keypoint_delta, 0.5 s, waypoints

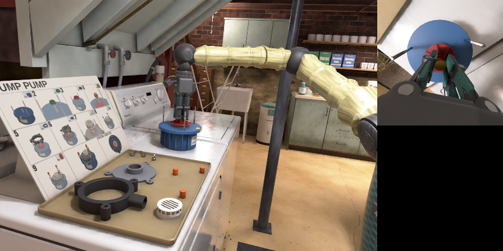R -16 211 1026, 0 100 0, -30 0 95, 22. Camera 342, 2 24 97, 100 -7 0

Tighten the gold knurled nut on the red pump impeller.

R501499499468500518534501483
